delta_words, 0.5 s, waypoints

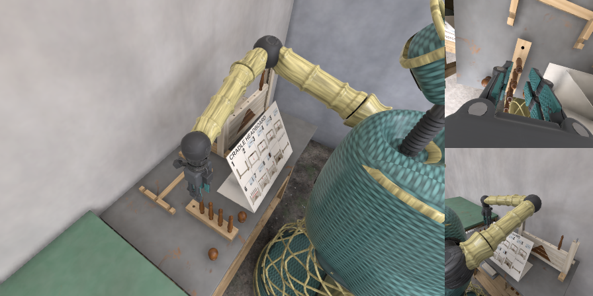R -67 726 461, 0 100 0, 57 0 82, 34. Base. Camera 919, 1 74 68, 100 -2 0

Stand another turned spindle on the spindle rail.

R right 1 down 75 B500500500
